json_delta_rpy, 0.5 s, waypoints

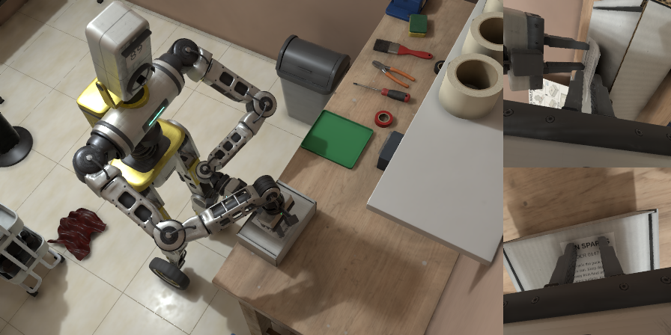R 543 -28 87, 24 -2 -97, -7 -100 0, 32. L 447 -20 96, 97 -7 -24, -24 2 -97, 12. Base. Camera 901 -566 1560, -33 39 -86, 85 52 -9

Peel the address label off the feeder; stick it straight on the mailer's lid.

{"right": {"position": {"x": 0.6, "y": -0.8, "z": -6.1}, "rotation": {"roll": -0.1, "pitch": 0.2, "yaw": 0.0}}, "left": {"position": {"x": -17.4, "y": 1.7, "z": 5.0}, "rotation": {"roll": 0.0, "pitch": 0.2, "yaw": 0.0}}, "base": {"forward": 0.1, "left": 0.0, "turn_left": 0.0}}
